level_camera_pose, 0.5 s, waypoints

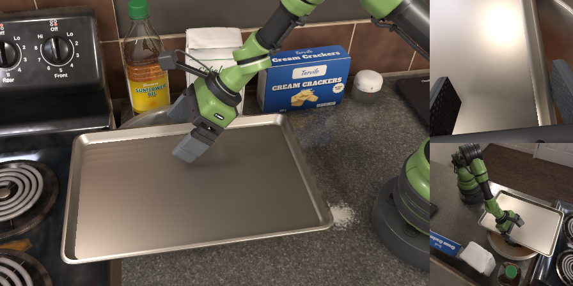R -57 497 560, -64 76 -13, -16 3 99, 94. Camera 621, 0 68 73, 100 0 0
R486624390436576487484503599094

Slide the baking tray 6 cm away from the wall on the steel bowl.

R489611391436576487484503599094
